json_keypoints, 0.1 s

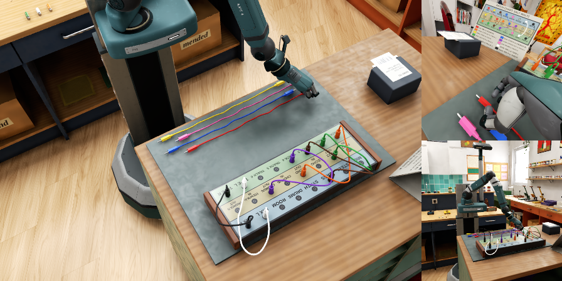R 420 456 23, -15 34 -93, 93 37 -1, 13, tips 17 27 106, 17 67 108, 6 43 74. Base. Camera 1245 -135 1147, -56 16 -81, 38 92 -7
{"arm": {"points": [438.1, 414.7, 134.2, 405.1, 449.5, 23.0, 435.9, 461.9, 22.7], "thumb": [17.4, 27.1, 106.1], "index": [17.2, 67.1, 107.7], "middle": [6.3, 43.5, 73.9]}, "base": [0.0, 0.0, 0.000]}

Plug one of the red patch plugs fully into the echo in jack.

{"arm": {"points": [436.4, 416.9, 120.5, 403.5, 451.8, 9.2, 434.5, 464.5, 9.0], "thumb": [17.1, 26.8, 106.4], "index": [16.9, 67.9, 107.6], "middle": [6.2, 44.0, 74.3]}}
